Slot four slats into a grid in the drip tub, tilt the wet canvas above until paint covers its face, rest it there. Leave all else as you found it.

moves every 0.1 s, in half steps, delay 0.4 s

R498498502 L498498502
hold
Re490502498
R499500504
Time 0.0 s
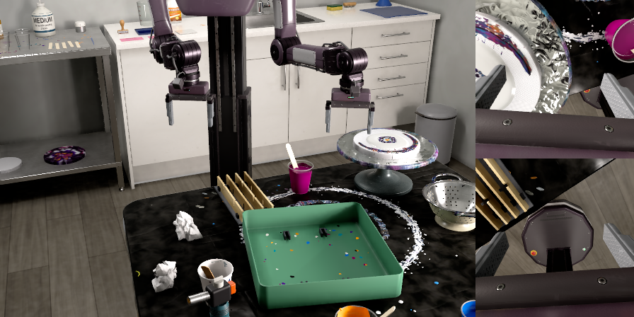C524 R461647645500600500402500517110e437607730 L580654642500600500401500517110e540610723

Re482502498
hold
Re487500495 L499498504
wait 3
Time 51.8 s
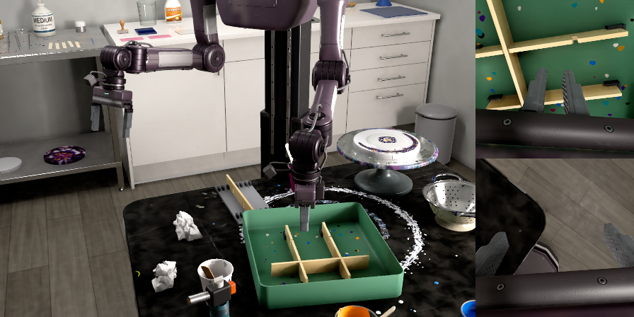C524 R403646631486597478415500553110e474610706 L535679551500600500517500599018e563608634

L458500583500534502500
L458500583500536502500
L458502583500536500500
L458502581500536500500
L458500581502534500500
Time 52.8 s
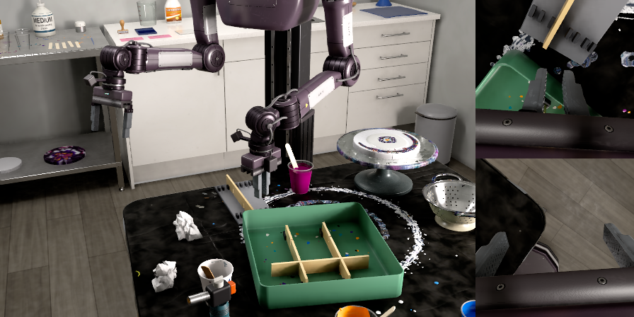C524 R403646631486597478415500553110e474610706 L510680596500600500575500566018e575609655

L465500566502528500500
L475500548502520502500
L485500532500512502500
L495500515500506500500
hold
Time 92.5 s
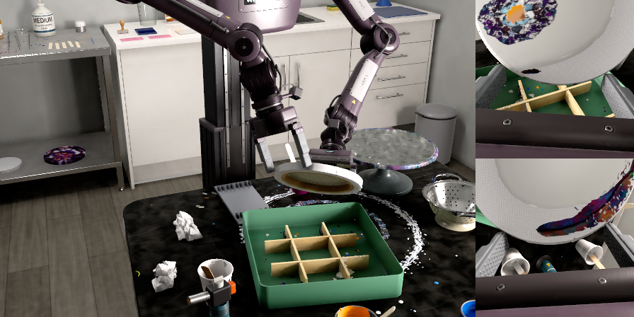C524 R524631531529590468560457432110e439530562 L548657555471526408405506531110e603592667

R507508516501492494500 L490484492493504494500
R507508514501494494500 L490484492493506494500
R507510514499494494500 L490484492491506492500
R507510514499492494500 L490484492491504492500
R509508516501492494500 L489484494493504494500
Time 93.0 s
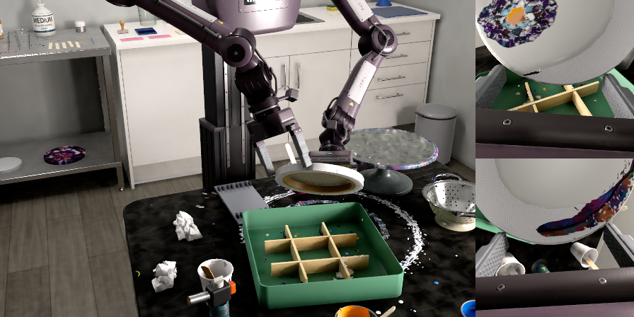C524 R524632530535588466559452435110e435531563 L549657554475525406405512529110e602593666

R509508516501492496500e496518499 L489484494493504494500
R509510516501492494500e493520503 L490484492493506492500
R507510516501494494500e493518503 L490484492493506492500
R509508514501494494500e496516501 L490484492493506492500
R509510514501492494500e500512500 L489486494493506492500
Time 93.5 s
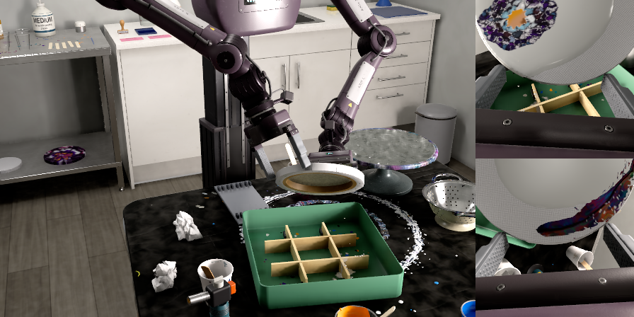C524 R524633530540585465557447437110e432533564 L550657554478524406405518527110e602593666

R509508514501492494500 L490484492493506492500
R509506516501494494500 L490484492495506493500
R509508516501494494500 L489484494495506493500
R509508516503492495500 L489484494495506493500
R509508516503492495500 L489484494495506493500
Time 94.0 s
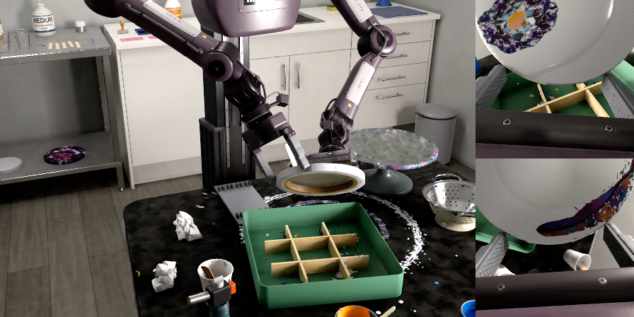C524 R524634530546581464554443439110e428537566 L551657554480524405406524526110e602593666

R509510516501494494500 L489486494495506493500
R509510516501494494500 L489486494495506493500
R511508517501492494500 L489484494495506493500
R511508517503494495500 L489484496495506493500
R511508517503494495500 L489484496495506493500
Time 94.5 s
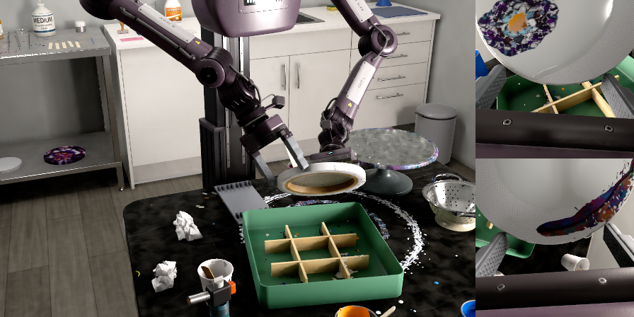C524 R524635530551578464551439439110e425538567 L552656553482525405408530525110e602593666

R511508517503494495500 L489484494495506493500
R511508517501494494500 L489486494497506493500
R511508517501494494500 L491486494498506491500
R511508517503494495500 L491484494495508493500
R511508517503492495500 L489484494497508493500
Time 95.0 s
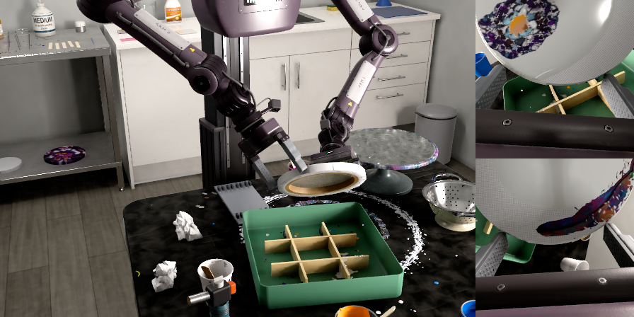C524 R524636530556575464547436440110e424540568 L553656553484525405410535524110e603592666

R513506517503492495500 L489486496497506493500
R513508517503494495500 L489486496497506493500
R511506517503494495500 L489486496497508493500
R511506517501494494500 L489486494497508493500
R512506519501494496500 L489486496497508493500
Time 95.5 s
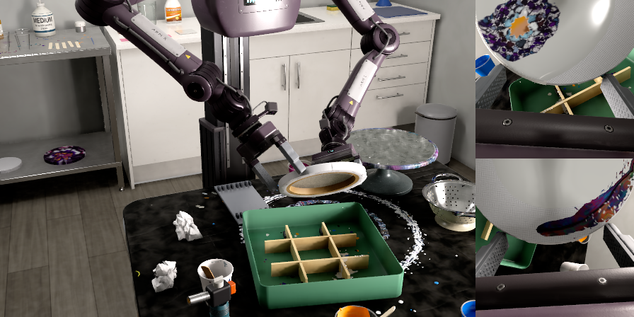C524 R524638529560571464543433440110e422542569 L554655553485527405412541525110e604591665

R512506519503494497500 L489486496497508493500
R512506519503494495500 L489486496497508493500
R511508517503494495500 L489488496499508494500
R511506517503494497500 L489488496499508494500
R513506517503494497500 L489486494499508494500
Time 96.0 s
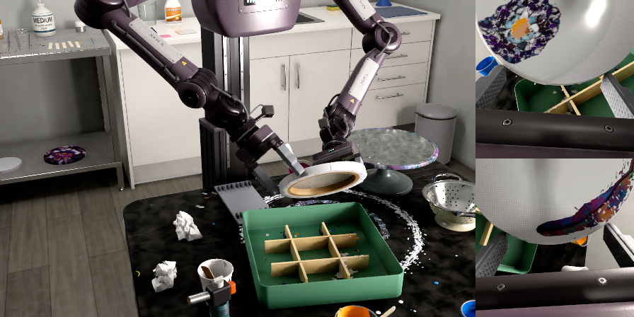C524 R524639530564568464539431439110e422544569 L555655553486528405415545526110e605591665

R513506517503494495500 L489486496499508494500
R512506519503494497500 L489488496497508493500
R512504519503494497500 L487488495497508493500e501490484
R512504519503496497500 L487488495499508494500
R513504517503496497500 L487488495499510496500
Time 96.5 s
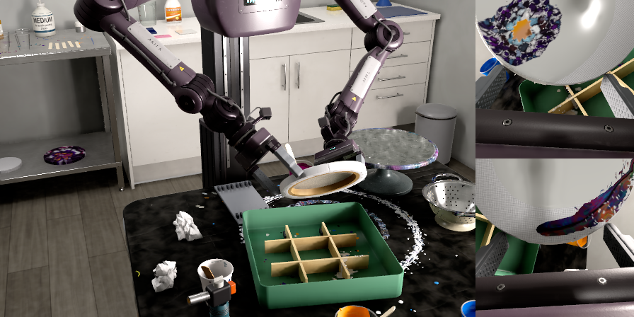C524 R524640530567565464535430438110e421545570 L557654553487530405417549527110e606589665

hold
L485490495
hold
hold
hold
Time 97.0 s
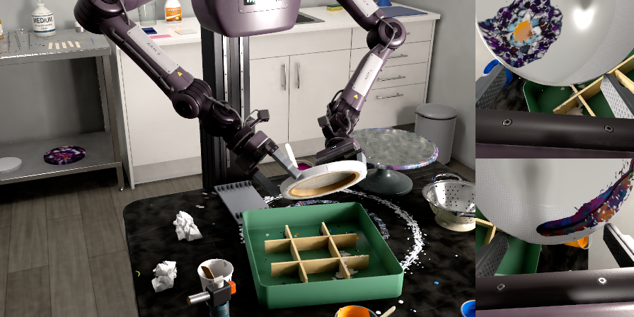C524 R524641530569562463530429436110e421547570 L557653553487531406420553529110e608587664

hold
hold
R512504519501496496500 L487486495499508494500
R512508521502498490500 L489484496500512490500
R512508521504498491500 L489484494500512490500
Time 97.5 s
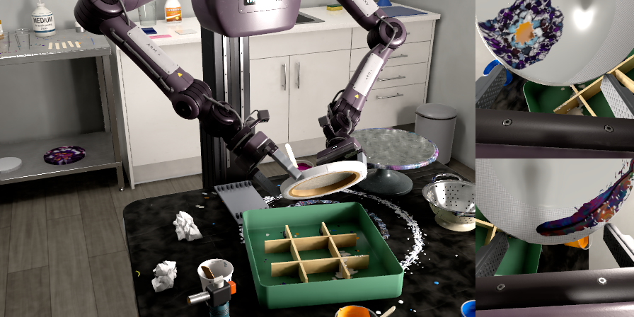C524 R524641530569562463530429436110e421547570 L558654553487531406421553529110e608587664

R514506519504496493500 L489486494500512492500
R514506519503496495500 L489488494500512492500
R514504519503498495500 L489488496499512494500
R516504520503496497500 L487488495501510494500
R517502518503496497500 L487488495501510494500
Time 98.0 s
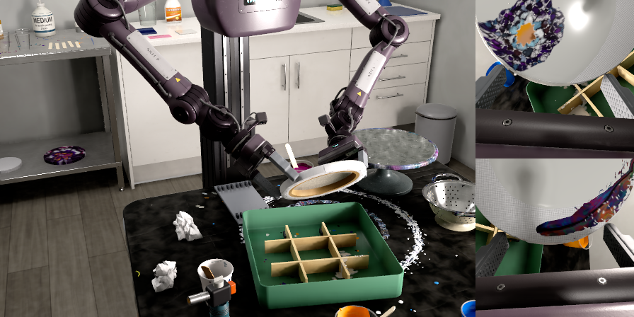C524 R523643531572558462524428435110e421549571 L558653553486533407424557532110e610585664

R515502517503496497500 L487488495499510494500
R515502517503496497500 L485488495499512496500
R515502517501496496500 L485490495499512496500
R517502518501496496500 L486488497501510496500
R516502520503496497500 L484490497501510496500
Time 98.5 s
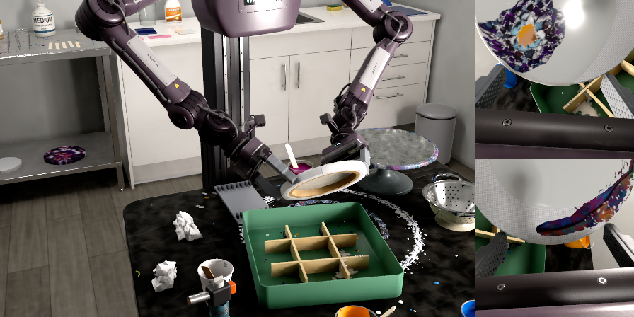C524 R523644532573555460518428433110e421551571 L560652553484536408429561536110e612583663

R514502519503496497500 L485490495499512496500
R515502517503496497500 L485490495499512496500
R517502518501496496500 L484490497501510496500
R517500518501496496500 L484490497501510496500
R517500518503496497500 L484490497499512496500
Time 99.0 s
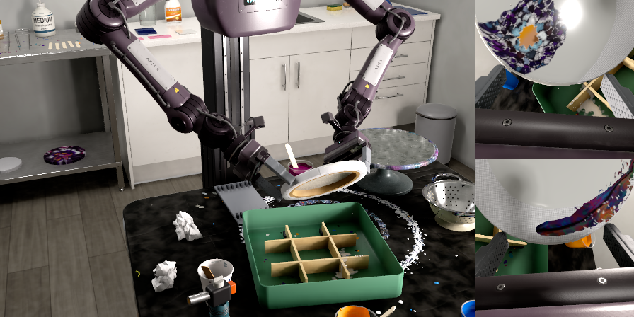C524 R523645533574553459512428431110e421553572 L561651552483538409433563539110e613581663

R517500518503496497500 L484490497499512496500
R517500518501498496500 L484490497501512496500
R517500518501498496500 L484490497501512496500
R517500518503496497500 L484490497501510496500
R515500517503496497500 L484492497501510496500
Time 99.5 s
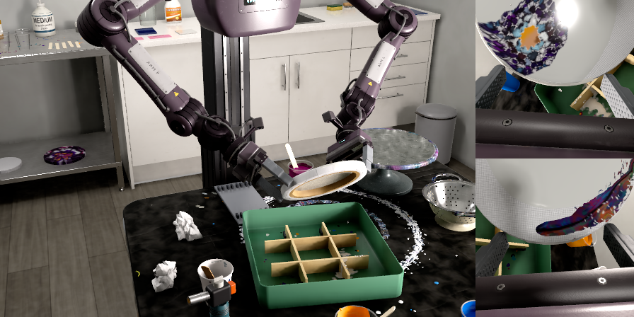C524 R523646533575550457507429430110e421554572 L561650552481540410437565542110e615579663

R515500515501496496500 L485490495501512496500
R517500516501498496500 L484490497501512496500
R517500516501498496500 L484492497499512496500
R517498518501496496500 L484492497499512496500
R517498516501496496500 L484492497501512496500
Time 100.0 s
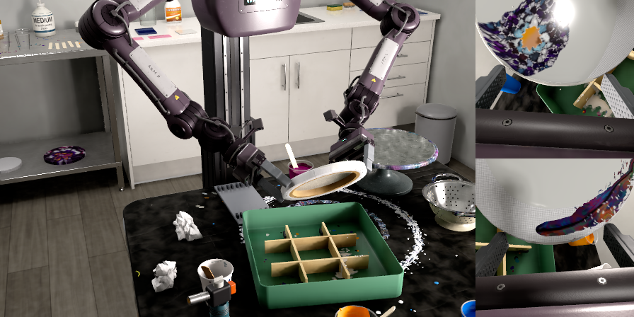C524 R523647534575548455502430429110e422556573 L562649551479542412441566546110e616577662

R517498516503498497500e516502491 L484492497501512496500
R517500516503498497500 L482492496501512496500
R517498514501496496500 L484492497501512496500
R517498514501496496500 L482492498501512496500
R517498516501498496500 L482492498501512496500
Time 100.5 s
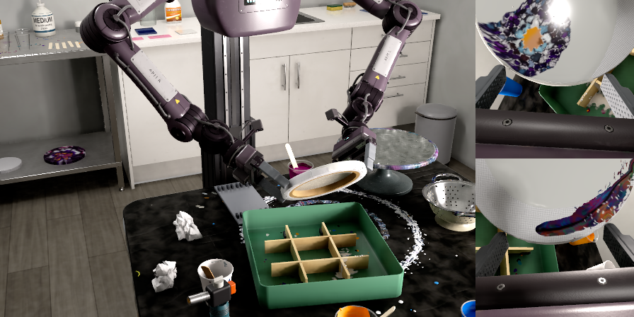C524 R523648535575546452496431428110e422559573 L563648551477544413446568549110e617575661

R517498516501498496500 L482494498501512496500
R517496516501498496500 L484492499501512496500
R519496516501498496500 L484492497501512496500
R517498514501498496500 L484494497501512496500
R517498514501496496500 L482494498501512496500e498488481
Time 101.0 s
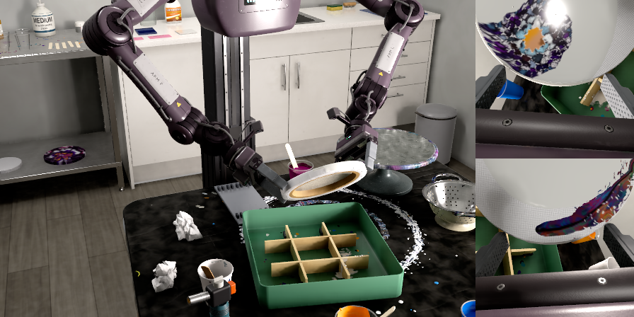C524 R523649536574544449490432427110e424560573 L564648550475546415451569553110e618573660

R517498514501496496500 L482494498501512496500
R517496514501498496500 L482494498501512496500
R517496514501498496500 L482494498501512496500
R517496514501498496500 L482492498501512496500
R518496512501498496500 L482494498503512497500
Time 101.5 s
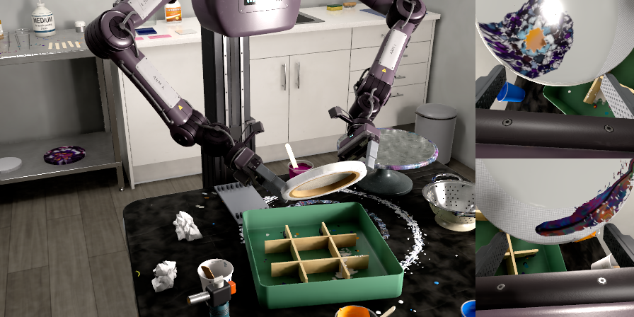C524 R523650537574542447484434427110e424562573 L564647549473548417456570555110e619570659

R518498512501498496500 L482494500503512497500
R518496512 L482494500501512496500
R518496512501496496500 L482494500501512496500
R517496514501498496500 L482496498501512496500
R517496514499498496500 L482496498503512497500
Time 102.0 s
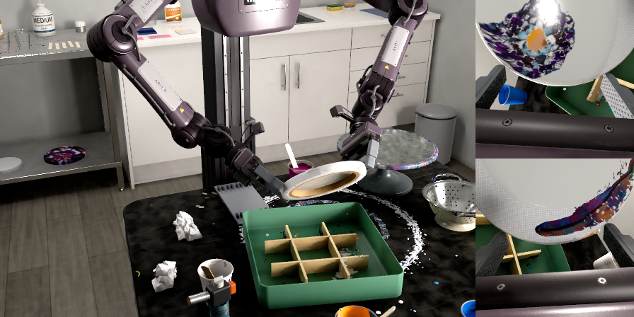C524 R523650538573540444478436427110e425565574 L565646548471551419461571558110e620568658

R520496512499498496500 L484496501503512497500
R518496510501498496500 L482494500501512496500
R518496510501496496500 L482494500501512496500
R518496510501496496500
R518496512500498498500 L482496500503512497500
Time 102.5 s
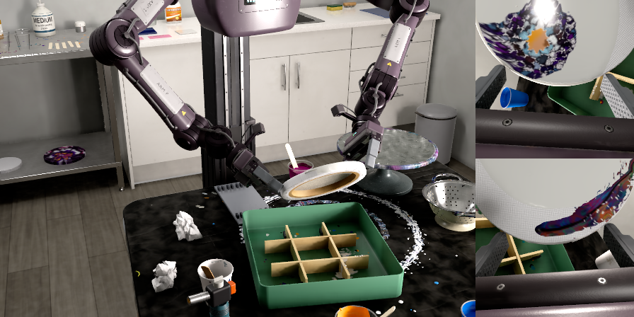C524 R524651540572538441473437427110e426567575 L565645547470553421466572561110e620566656

R518494512499498496500 L482496500503512497500
R518494512499498496500 L482496500501512496500
R518496510501498496500 L481496502501512496500
R518494510501496496500 L481496502
R518496510501496496500 L481498502502510498500
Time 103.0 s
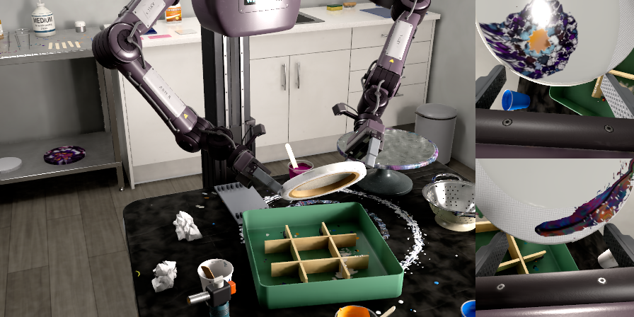C524 R524652540570536439468439427110e427569575 L566644546468555423471572563110e621564655

R518496510499498496500 L481498502503512497500
R518494510499498496500 L481496502503512497500
R517494508501496496500 L481496502503510497500
R517494508501496496500 L479498502503510497500
R517494508498498498500 L479498502503510497500
